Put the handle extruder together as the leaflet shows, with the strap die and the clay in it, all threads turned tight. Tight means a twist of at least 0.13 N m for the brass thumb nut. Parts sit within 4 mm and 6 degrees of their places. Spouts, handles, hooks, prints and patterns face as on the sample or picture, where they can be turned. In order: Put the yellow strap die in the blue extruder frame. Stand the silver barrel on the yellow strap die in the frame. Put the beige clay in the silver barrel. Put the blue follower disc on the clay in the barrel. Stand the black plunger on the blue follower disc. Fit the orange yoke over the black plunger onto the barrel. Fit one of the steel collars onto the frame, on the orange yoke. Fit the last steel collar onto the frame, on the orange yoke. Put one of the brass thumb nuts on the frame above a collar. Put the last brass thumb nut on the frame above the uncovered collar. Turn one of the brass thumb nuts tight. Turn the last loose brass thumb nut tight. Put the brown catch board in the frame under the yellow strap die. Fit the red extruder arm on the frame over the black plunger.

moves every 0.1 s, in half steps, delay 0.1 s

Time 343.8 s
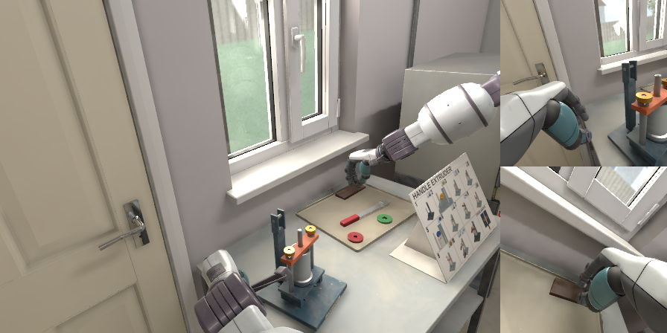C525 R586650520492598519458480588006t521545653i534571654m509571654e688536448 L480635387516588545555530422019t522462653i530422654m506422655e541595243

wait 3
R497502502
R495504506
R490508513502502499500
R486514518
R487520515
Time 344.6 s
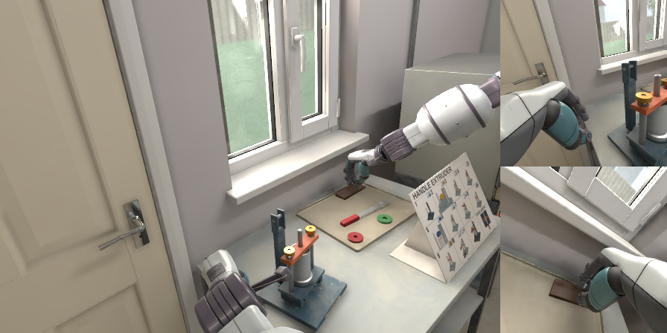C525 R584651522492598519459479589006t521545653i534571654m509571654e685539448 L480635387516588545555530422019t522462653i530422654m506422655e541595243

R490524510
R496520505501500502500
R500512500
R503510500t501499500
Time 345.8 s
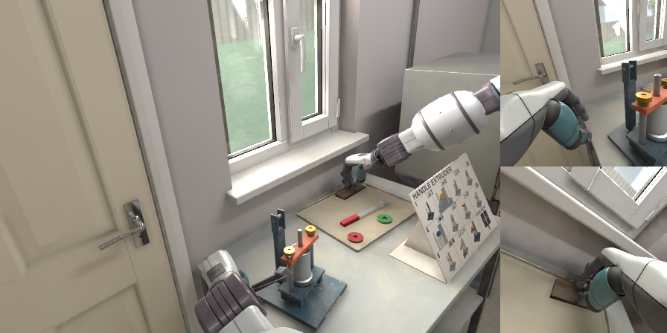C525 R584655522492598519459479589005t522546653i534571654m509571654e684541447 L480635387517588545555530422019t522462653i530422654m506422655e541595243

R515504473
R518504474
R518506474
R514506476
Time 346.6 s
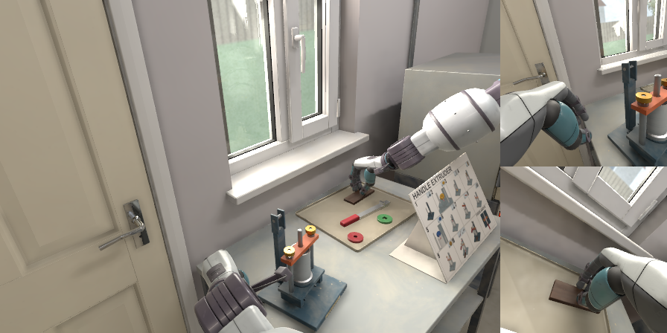C525 R589654515492598520459479589007t521543654i534571654m509571654e690537447 L480635387516588545555530422019t522462653i530422654m506422655e541595243

R500486497
R500474500t500499500
R498468501t500503499
R500470500t500504499
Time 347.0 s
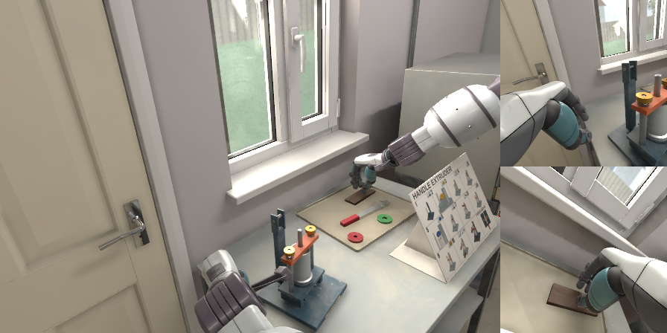C525 R589649515492598520459479589008t521542654i534571654m509571654e691534447 L480635387516588545555530422019t522462653i530422654m506422655e541595243

R500484500
hold
R500502500
hold
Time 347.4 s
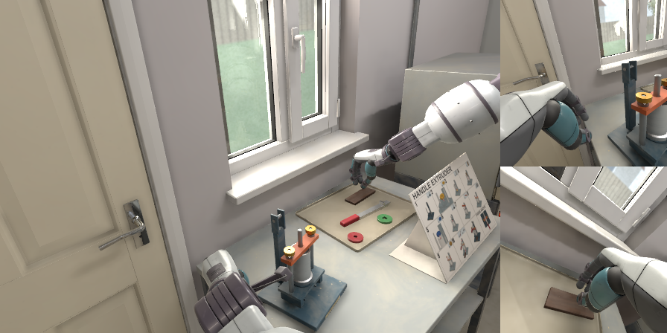C525 R589648515492598519459479589006t521544653i534571654m509571654e692533447 L480635387516588545555530422019t522462653i530422654m506422655e541595243

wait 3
R500500500
hold
hold
Rt500499500i500503501
Rt499487503i499517504m499493493
Rt500466503i498536504m498481470
Rt501452500i491547499m499482451
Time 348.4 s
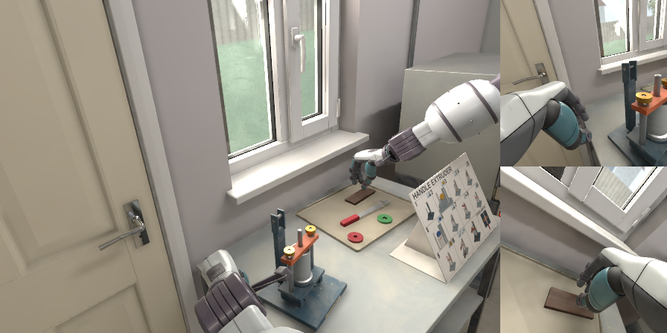C525 R589648515492598519459479589024t520531656i533590659m508561643e692533447 L480635387516588545555530422019t522462653i530422654m506422655e541595243

Rt501456496i491540495m500493452
Rm502501472
Rt500488497i495509497
Rm501501495
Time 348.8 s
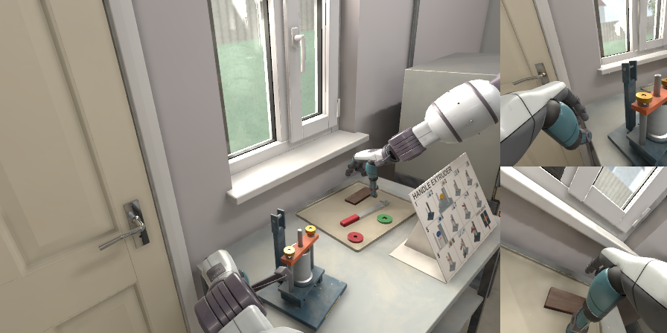C525 R589648515492598520459479589082t521488652i524628654m509553596e692533447 L480635387516588545555530422019t522462653i530422654m506422655e541595243

Rm500501497
R497500500499498498500t500507501i499496501
R492500496498496497500t500510501i500492502
R483504488494490492500t500511501i500490502
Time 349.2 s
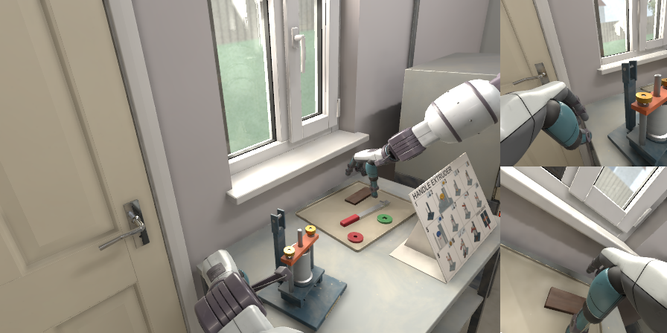C525 R588648514493598518457480588076t522493653i522625654m509554593e692533448 L480635387516588545555530422019t522462653i530422654m506422655e541595243

R470512478487482487500t500510500i500490501
R459516473485476484500t500510500i500490500
R456520473487474483500t500511500i500490500
R466520478489480486500t500510499i500490499e467514503
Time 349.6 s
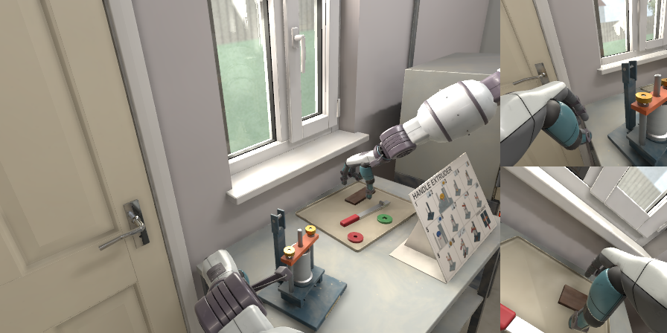C525 R581651509502600509442494581057t522506653i522611655m509554593e687536448 L480635387516588545555530422019t522462653i530422654m506422655e541595243

R482520486494490492500t500510494i499490495
R495512496t501511486i500490489
R500510497t502510482i502491485
Rt501504489
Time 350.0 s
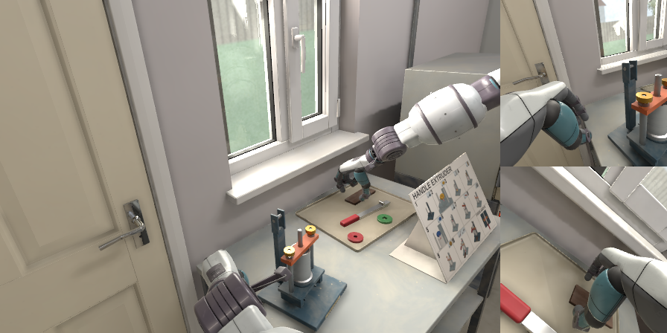C525 R579655507505600506438498579032t523522638i523595641m509554593e683538448 L480635387516588545555530422019t522462653i530422654m506422655e541595243

Rt501504493i502496492
Rt501503497i500500502
Rt501506497i500498503m500500498
Rt500499500i500499499m500501500
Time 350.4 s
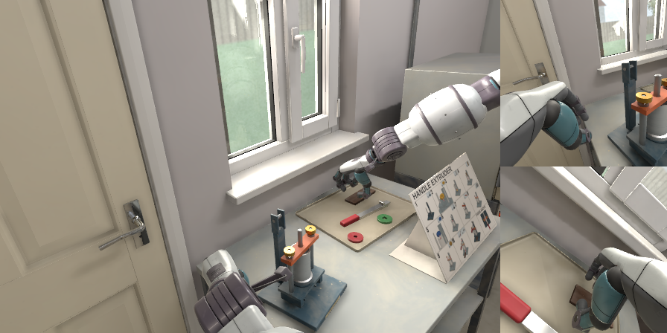C525 R579655507505600506439498579028t524526633i524594641m509554593e683538448 L480635387516588545555530422019t522462653i530422654m506422655e541595243

Rt500502502i501494496m500500499
Rt500507501i502490495m500500496
Rt501513498i502487495
Rt500497499i500504499m500500502
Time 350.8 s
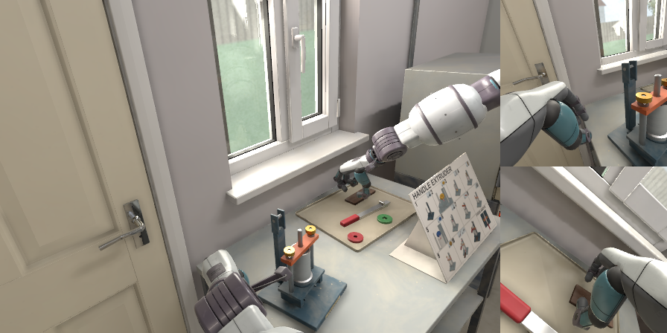C525 R579655507505600506439498579013t525534633i526582634m509554589e683538448 L480635387516588545555530422019t522462653i530422654m506422655e541595243

Rt500492499
hold
hold
hold
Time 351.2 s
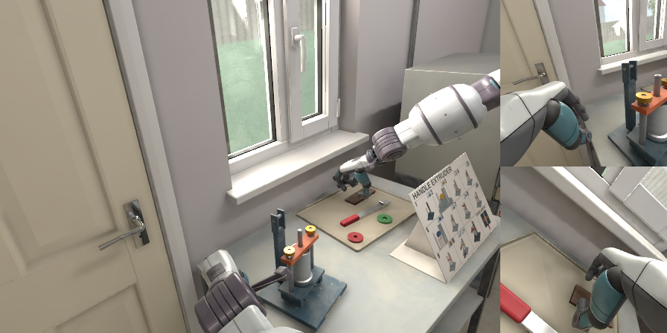C525 R579655507505600506439498579028t524525633i525592635m509554593e683538448 L480635387516588545555530422019t522462653i530422654m506422655e541595243

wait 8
R500504500
R500512500
R502524499
R502532499501498502500
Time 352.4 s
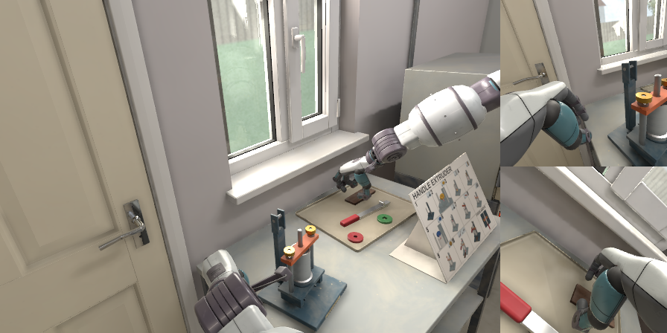C525 R579658507505600506438498579028t524525633i525592635m509554593e683540448 L480635387516588545555530422019t522462653i530422654m506422655e541595243

R502536499
R499534498
R500524500
R500516500
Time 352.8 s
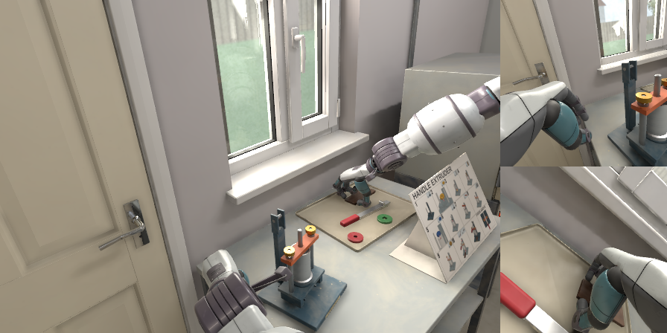C525 R579663507504600507438497578028t524524633i525591635m509554593e681543447 L480635387516588545555530422019t522462653i530422654m506422655e541595243

hold
Rt500502500i500499500
Rt500505500i500495500
hold
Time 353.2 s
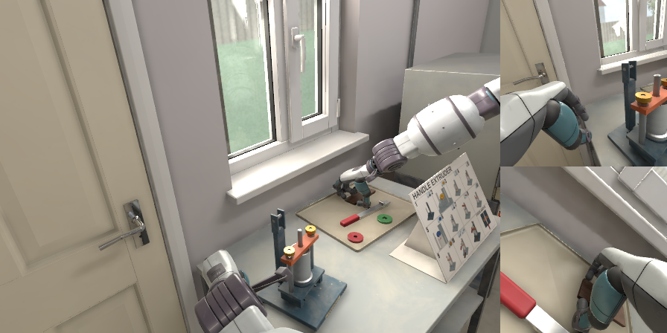C525 R579663507504600507438497578025t524526633i525590634m509554593e681543447 L480635387516588545555530422019t522462653i530422654m506422655e541595243

Rt500501501i500499501
Rt501507499i501494499m500500498
Rt501515496i502486495m500499496
Rt502522493i504479492
Rm500500496
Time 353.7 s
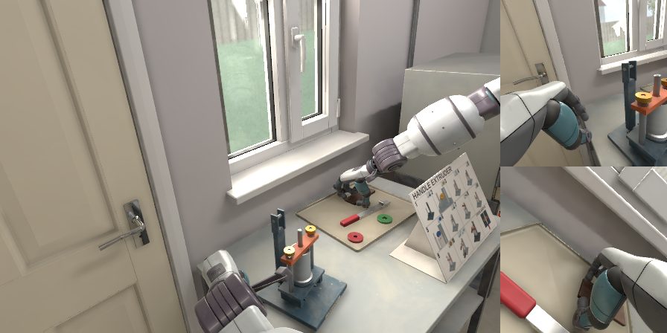C525 R579664507504600506438497578023t524528632i526589634m509554589e680544447 L480635387516588545555530422019t522462653i530422654m506422655e541595243

Rt502522493i503479492m500500496
Rm500500496
Rm500500496
hold
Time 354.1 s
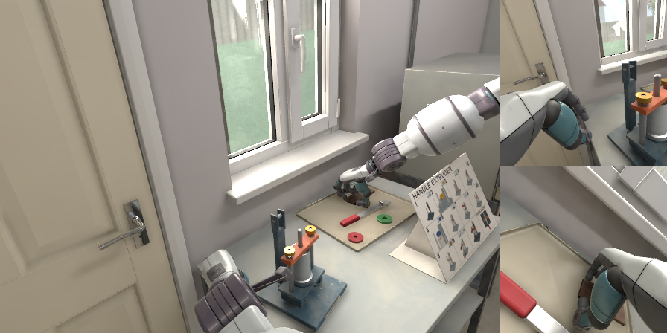C525 R579664507504600506438498578023t524528633i525589634m509554584e680543447 L480635387516588545555530422019t522462653i530422654m506422655e541595243

Rm500500496
R500506500
R500504500m500501497
R500500500
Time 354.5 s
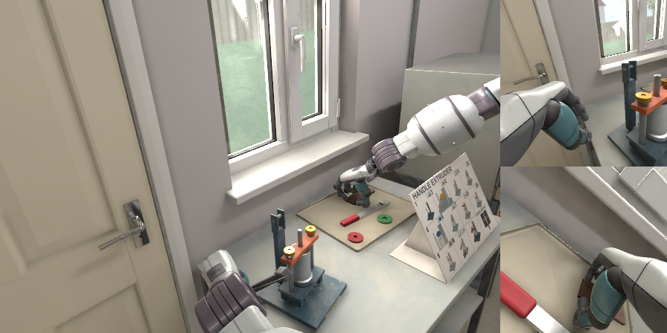C525 R579663507504600506438498578023t524528633i525589634m509554581e680543447 L480635387516588545555530422019t522462653i530422654m506422655e541595243

R500498500
R500494500t503522492m500501499
R500484500
R500472500
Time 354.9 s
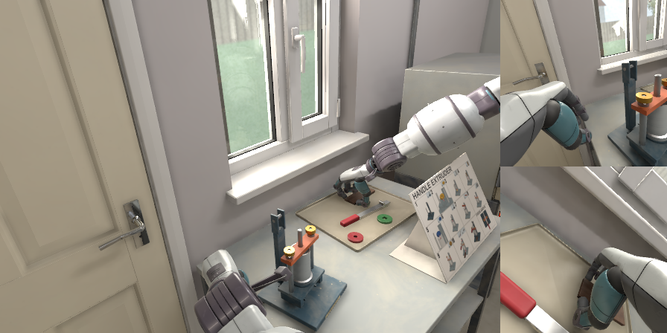C525 R579662507504600507438498578024t525528633i525588634m509556579e681542448 L480635387516588545555530422019t522462653i530422654m506422655e541595243

R500468500
R501470502
R500482500
hold
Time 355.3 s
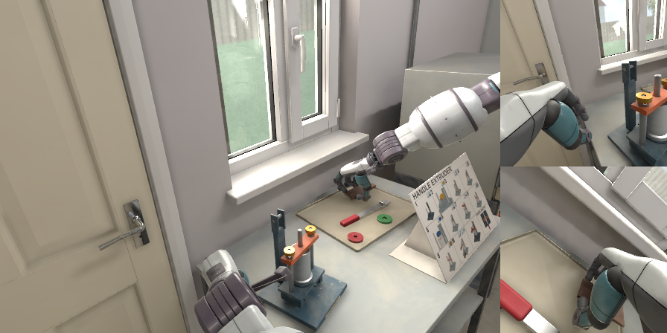C525 R579656507504600507438497578024t525528633i525588634m509556579e683539448 L480635387516588545555530422019t522462653i530422654m506422655e541595243

hold
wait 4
R500490500
R499476496
R496462478500492500500
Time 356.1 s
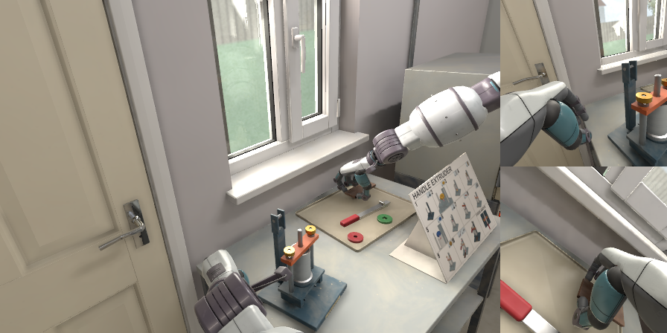C525 R579655507504600507438497578024t525528633i525588634m509556579e684538448 L480635387516588545555530422019t522462653i530422654m506422655e541595243

R490456455500482500500
R485456431500472500500
R480462412498464501500
R477466402496458501500
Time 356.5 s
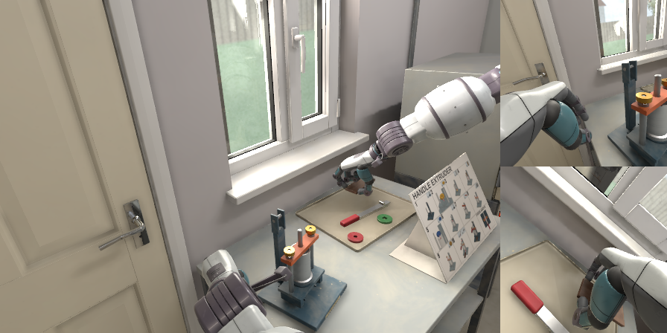C525 R576645493502600507424497565024t525528633i525588634m509556579e690531448 L480635387516588545555530422019t522462653i530422654m506422655e541595243

R477466402496456501500
R475466403496458501500
R475468403496458501500
R477468402496458501500
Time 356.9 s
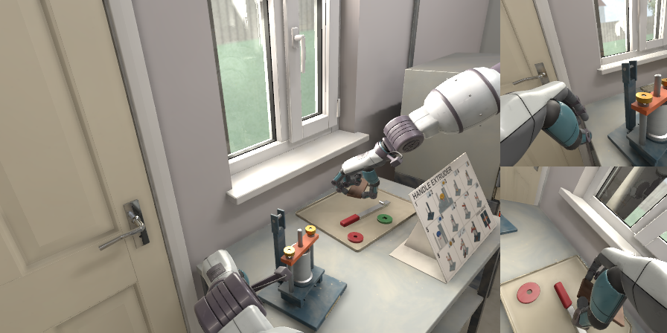C525 R571638472500600506408498538024t525528633i525588634m509556579e694527448 L480635387516588545555530422019t522462653i530422654m506422655e541595243

R477466402496458501500
R476466400496458501500
R474466401496456501500
R475468403494456499500
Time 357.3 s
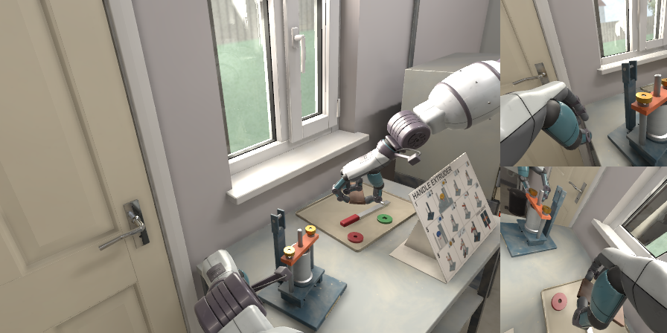C525 R566630451498600504400498507024t525528633i525588634m509556579e695525448 L480635387516588545555530422019t522462653i530422654m506422655e541595243

R474468401496458498500
R476468400496458498500e476502506
R476466400494458499500e474506505
R473460392494454499500
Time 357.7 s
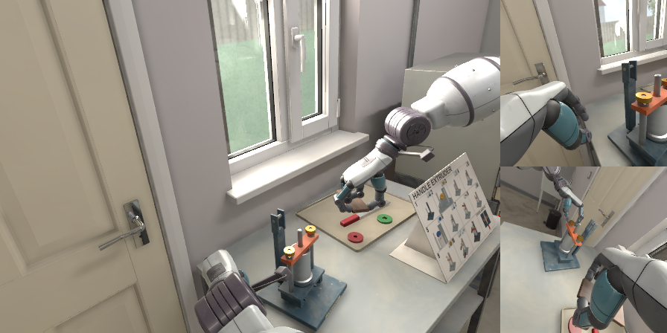C525 R561624430498600501403498477024t525528633i525588634m509556579e691526448 L480635387517588545555529422019t522462653i530422654m506422655e541595243

R474464394496454498500
R474468401496456498500
R474466401496458498500
R474466401496458498500
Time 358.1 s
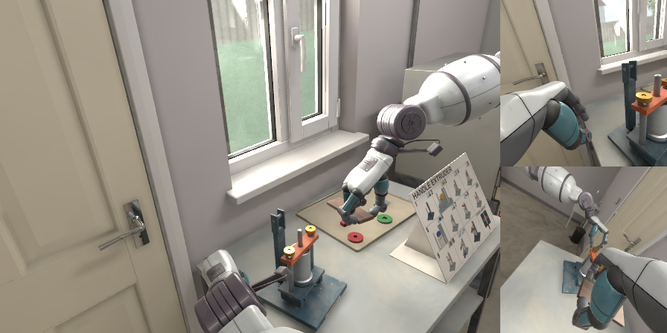C525 R556617411499600499413499450024t525528633i525588634m509556579e683531449 L480635387516588545555530422019t522462653i530422654m506422655e541595243

R474468401498458497500
R474480401498460497500e427530501
R476498407498462497500e429530499
R482524428499474498500
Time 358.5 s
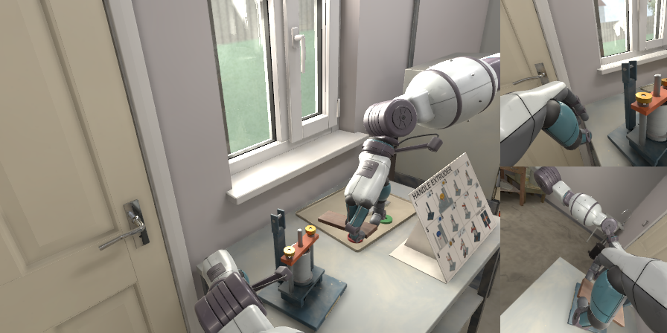C525 R551611390501600498432499427024t525528633i525588634m509556579e668537450 L480635387516588545555530422019t522462653i530422654m506422655e541595243

R488550449499488498500t501523491i503480493
R494562472
R499564488
R500564497
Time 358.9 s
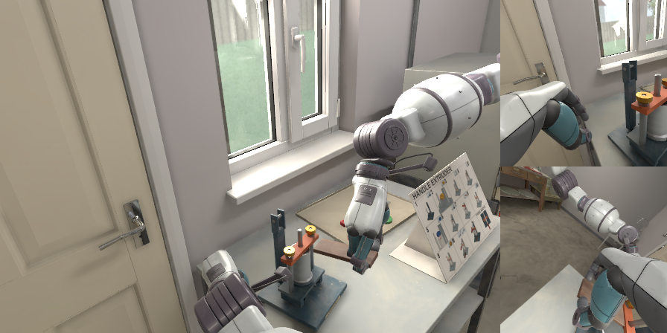C525 R549624380503600497439500421023t524528633i525589635m509556579e662545448 L480635387516588545555530422019t522462653i530422654m506422655e541595243

R499562498
R500562500
R501562502e494518495
R500560500e491518495
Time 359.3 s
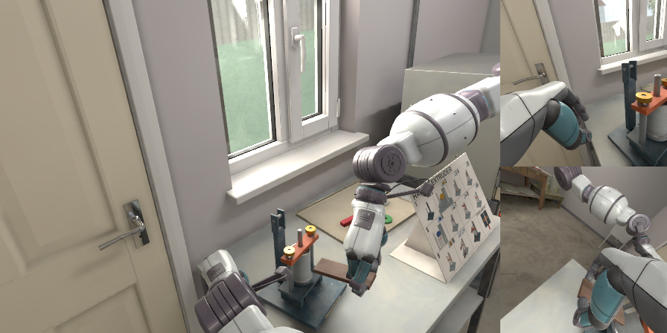C525 R549636380503600497439499421023t524528633i525589635m509556579e660550446 L480635387516588545555530422019t522462653i530422654m506422655e541595243

R500560500e491522492
R500562500e494524492
R500558500e491524492
R502544499
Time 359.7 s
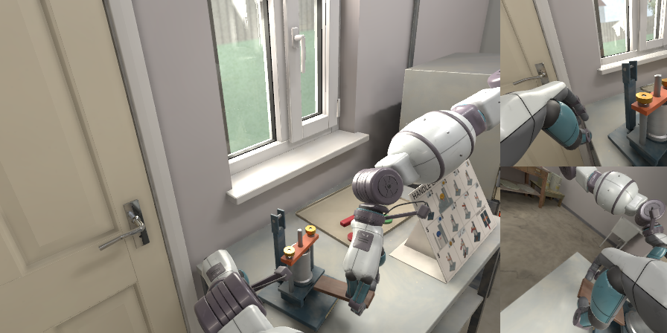C525 R549651380503600497439499421023t524528633i525589635m509556579e657555445 L480635387517588545555530422019t522462653i530422654m506422655e541595243

R500526500
R498512501
R500506500
hold
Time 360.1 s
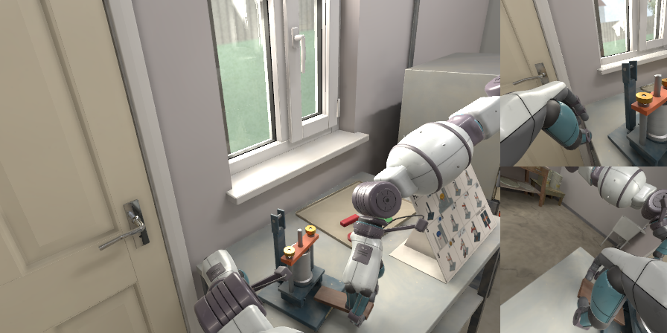C525 R549654380502600497439499421023t524528633i525589635m509556579e657557444 L480635387516588545555530422019t522462653i530422654m506422655e541595243

hold
hold
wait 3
R497502502
R492506506501502502500
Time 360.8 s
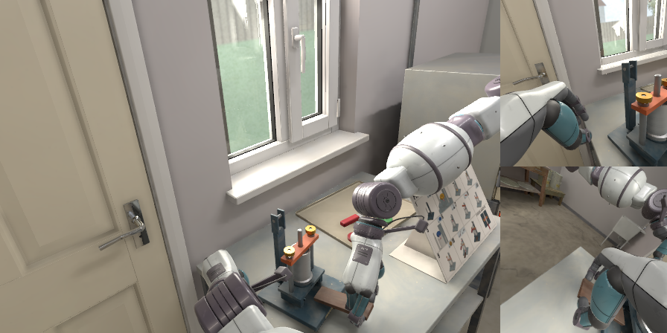C525 R549655380502600497439499421023t524528633i525589635m509556579e657557444 L480635387516588545555530422019t522462653i530422654m506422655e541595243

R489508509
R487510510503502500500
R486508511
R484506512500502500500
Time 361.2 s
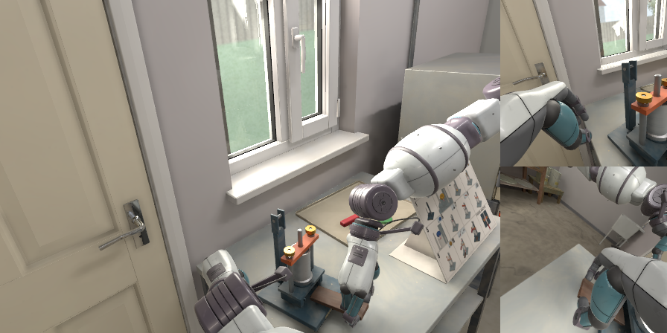C525 R546657382502600498438500422023t524528633i525589635m509556579e655558443 L480635387516588545555530422019t522462653i530422654m506422655e541595243

R483502513500502500500
R482502516
R479502516
R475502520
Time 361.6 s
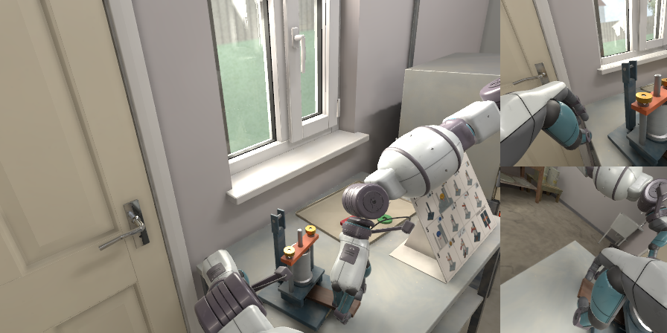C525 R542657385502600498437500422023t524528633i525589635m509556579e653559443 L480635387516588545555530422019t522462653i530422654m506422655e541595243

R473500524501500502500
R473500524502500503500t503523491
R473504521502500503500e483500498
R475506520504502505500
